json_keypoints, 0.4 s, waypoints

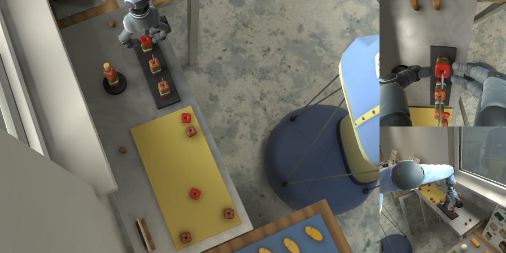R 759 -352 90, 0 -1 -100, -97 -23 0, 38, tips 0 -32 159, 15 29 160, -15 29 160. Base. Camera 717 325 1342, -4 -28 -96, -99 15 0
{"arm": {"points": [758.8, -351.4, 209.6, 787.8, -345.5, 89.7, 730.9, -358.8, 89.5], "thumb": [0.0, -32.1, 158.9], "index": [15.2, 29.0, 160.1], "middle": [-15.2, 28.9, 159.6]}, "base": [0.0, 0.0, 0.000]}

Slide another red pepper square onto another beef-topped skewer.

{"arm": {"points": [759.1, -351.4, 225.6, 789.1, -345.3, 105.7, 730.6, -358.9, 105.5], "thumb": [0.0, -31.8, 159.0], "index": [15.2, 29.6, 160.1], "middle": [-15.2, 29.5, 159.5]}, "base": [-0.2, 0.0, 0.000]}
